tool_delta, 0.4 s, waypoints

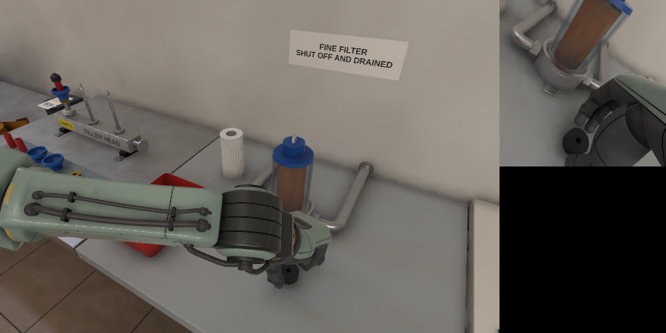R 62 474 337, 1 100 1, 66 -1 75, 43, tips 19 25 148, 31 87 150, 8 87 149, -13 50 72. Camera 504, -1 59 81, 100 2 0

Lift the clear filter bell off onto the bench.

R502503354500500500518t501491501i500509500m500509501r500499508
